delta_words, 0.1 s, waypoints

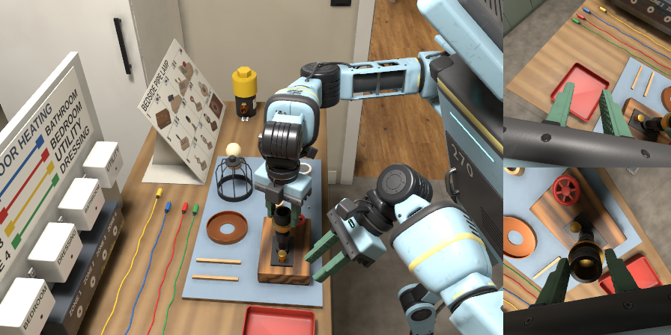R 38 754 735, 1 100 0, 85 0 -53, 48. L 88 687 543, -68 71 -18, -25 1 97, 35. Base. Camera 927, -3 64 77, 100 4 0

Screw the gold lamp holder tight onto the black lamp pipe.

R left 1 up 1 ccw 27 L down 1 tipaway 0 B500500500
